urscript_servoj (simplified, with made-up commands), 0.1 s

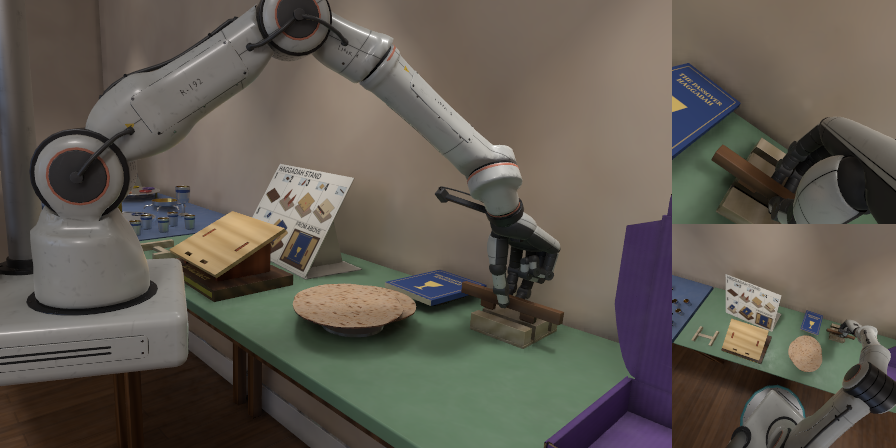R joints 3 46 81 -133 -27 129, 810 38 82, 0 0 -100, 93 37 0, 10, tips 21 52 176, 33 83 178, 8 83 177, -14 57 86, -30 57 78. Torso joints 530. Base. Camera 169 -770 419, 31 93 -20, 95 -31 4
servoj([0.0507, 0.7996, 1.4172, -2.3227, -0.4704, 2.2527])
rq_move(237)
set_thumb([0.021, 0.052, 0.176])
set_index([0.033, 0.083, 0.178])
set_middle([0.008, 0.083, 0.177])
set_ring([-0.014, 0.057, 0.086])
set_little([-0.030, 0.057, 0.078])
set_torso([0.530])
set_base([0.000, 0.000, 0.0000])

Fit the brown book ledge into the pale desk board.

servoj([0.0255, 0.6902, 1.5318, -2.3507, -0.4289, 2.3080])
rq_move(255)
set_thumb([0.024, 0.076, 0.167])
set_index([0.031, 0.069, 0.173])
set_middle([0.008, 0.071, 0.172])
set_ring([-0.014, 0.058, 0.082])
set_little([-0.030, 0.058, 0.075])
